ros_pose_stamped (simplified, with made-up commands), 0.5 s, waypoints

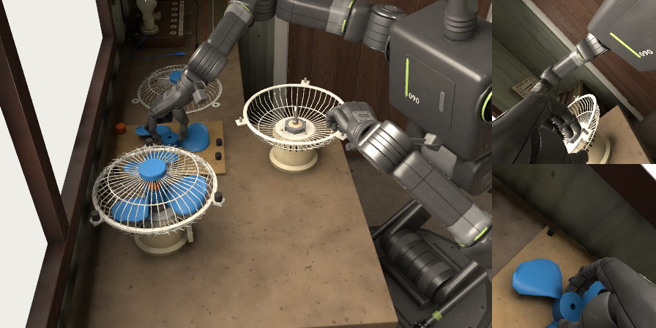R 631 -307 856, 0 0 -100, 91 -42 0, 35, tips 15 20 124, 24 69 125, 6 72 125, -10 40 63, -21 39 57. L 365 39 987, -9 -50 -86, 35 79 -50, 25, tips 15 -27 125, 21 -67 125, 5 -66 126, -12 -68 121, -27 -69 109. Base. Camera 997 760 1698, -37 -67 -64, -87 48 -1
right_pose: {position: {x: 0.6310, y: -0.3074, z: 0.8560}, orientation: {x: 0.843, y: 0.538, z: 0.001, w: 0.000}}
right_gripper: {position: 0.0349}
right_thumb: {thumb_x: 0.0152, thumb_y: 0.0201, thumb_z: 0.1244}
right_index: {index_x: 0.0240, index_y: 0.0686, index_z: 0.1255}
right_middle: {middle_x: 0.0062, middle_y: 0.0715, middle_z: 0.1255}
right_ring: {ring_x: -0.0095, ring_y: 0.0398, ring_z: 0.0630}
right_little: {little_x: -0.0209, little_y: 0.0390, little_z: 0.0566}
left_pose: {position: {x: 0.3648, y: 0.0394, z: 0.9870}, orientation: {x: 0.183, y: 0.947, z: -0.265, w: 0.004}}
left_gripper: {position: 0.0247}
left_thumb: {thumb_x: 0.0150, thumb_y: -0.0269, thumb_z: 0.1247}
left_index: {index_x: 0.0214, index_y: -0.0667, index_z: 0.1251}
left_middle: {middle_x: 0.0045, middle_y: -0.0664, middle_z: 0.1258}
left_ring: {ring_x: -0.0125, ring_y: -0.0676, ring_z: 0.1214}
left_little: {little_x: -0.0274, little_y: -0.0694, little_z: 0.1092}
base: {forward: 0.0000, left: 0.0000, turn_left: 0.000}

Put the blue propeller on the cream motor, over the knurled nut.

right_pose: {position: {x: 0.6239, y: -0.3017, z: 0.9102}, orientation: {x: 0.809, y: 0.588, z: 0.001, w: 0.000}}
right_gripper: {position: 0.0200}
right_thumb: {thumb_x: 0.0161, thumb_y: 0.0358, thumb_z: 0.1214}
right_index: {index_x: 0.0230, index_y: 0.0602, index_z: 0.1235}
right_middle: {middle_x: 0.0062, middle_y: 0.0636, middle_z: 0.1235}
right_ring: {ring_x: -0.0094, ring_y: 0.0398, ring_z: 0.0581}
right_little: {little_x: -0.0206, little_y: 0.0398, little_z: 0.0528}
left_pose: {position: {x: 0.3649, y: 0.0394, z: 0.9870}, orientation: {x: 0.183, y: 0.947, z: -0.265, w: 0.005}}
left_gripper: {position: 0.0248}
left_thumb: {thumb_x: 0.0149, thumb_y: -0.0270, thumb_z: 0.1247}
left_index: {index_x: 0.0214, index_y: -0.0669, index_z: 0.1260}
left_ring: {ring_x: -0.0130, ring_y: -0.0672, ring_z: 0.1214}
left_little: {little_x: -0.0277, little_y: -0.0694, little_z: 0.1090}
